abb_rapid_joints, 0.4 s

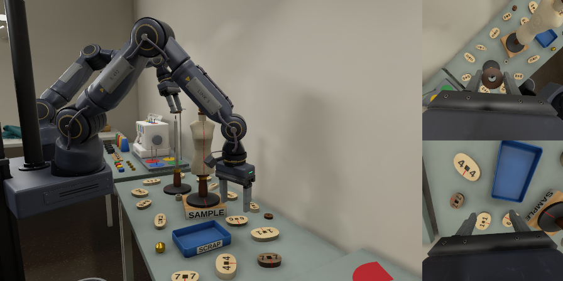R joints 54 32 -5 89 -7 41 130, 313 -598 126, 6 1 -100, 8 100 1, 75. L joints -24 47 31 70 -31 66 -13, 485 -147 376, 13 -32 -94, -93 -36 0, 49. Torso joints 528. Base. Camera -250 -1009 429, 73 66 -17, 67 -75 0
T_ROB_R: MoveAbsJ [53.8,31.7,-5.4,89.3,-7.0,40.8,130.3], vmax, fine, tool0;
T_ROB_R: g_MoveTo 74.9;
T_ROB_L: MoveAbsJ [-23.5,47.1,31.1,70.0,-31.2,66.1,-12.8], vmax, fine, tool0;
T_ROB_L: g_MoveTo 48.7;
Set_torso [528.1];
Set_base [0.0,0.0,0.0];

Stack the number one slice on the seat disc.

T_ROB_R: MoveAbsJ [47.5,48.9,-11.2,64.5,-4.1,50.8,155.2], vmax, fine, tool0;
T_ROB_L: MoveAbsJ [-23.4,46.9,31.1,70.3,-31.2,65.9,-12.7], vmax, fine, tool0;
T_ROB_L: g_MoveTo 47.0;
Set_base [0.1,0.0,0.0];
